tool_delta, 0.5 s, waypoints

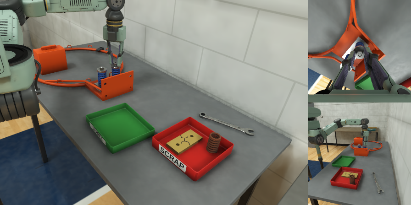R -141 402 955, 0 100 0, 99 0 -14, 25. Base. Camera 536, 4 54 84, 100 -7 0

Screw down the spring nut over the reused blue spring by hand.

R500501500500500368500 B500500500
